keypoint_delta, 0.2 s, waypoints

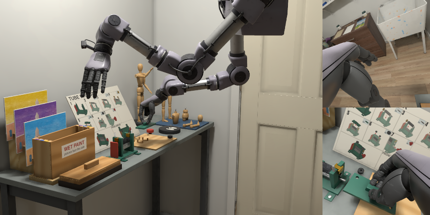R -74 466 1978, -12 97 -22, -88 0 48, 7, tips 14 36 124, 21 57 125, 5 57 125, -12 41 57, -27 39 53. L -241 228 1417, -12 99 1, 11 0 99, 96, tips 15 12 123, 26 -105 124, 5 -106 125, -16 -106 122, -40 -102 103. Base. Camera 601, 0 20 98, 100 0 0

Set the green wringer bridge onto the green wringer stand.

R467472461494500501506500494t502520492i499489496m500491496r500500500l500501498 L500500500 B500500500
